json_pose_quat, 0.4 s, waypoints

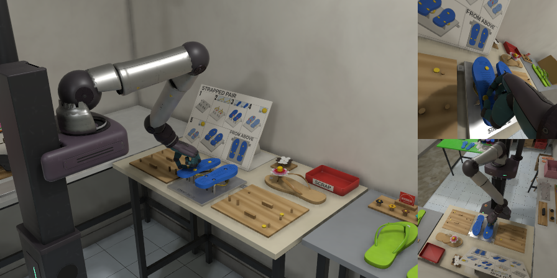R 494 77 48, 1 0 -100, 82 -58 1, 1, tips 17 34 106, 19 57 106, 6 44 65, -10 42 58, -22 41 53. Base. Camera -462 -1082 800, 63 68 -38, 73 -69 -3
{"arm": {"position": [0.494, 0.077, 0.048], "rotation": [0.003, 0.888, 0.459, 0.005], "gripper": 0.001, "thumb": [0.017, 0.034, 0.106], "index": [0.019, 0.057, 0.106], "middle": [0.006, 0.044, 0.065], "ring": [-0.010, 0.042, 0.058], "little": [-0.022, 0.041, 0.053]}, "base": [0.000, 0.000, 0.000]}

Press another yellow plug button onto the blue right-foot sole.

{"arm": {"position": [0.494, 0.078, 0.048], "rotation": [0.000, 0.886, 0.464, -0.002], "thumb": [0.017, 0.035, 0.106], "index": [0.019, 0.056, 0.106], "middle": [0.006, 0.045, 0.066], "little": [-0.021, 0.041, 0.054]}}
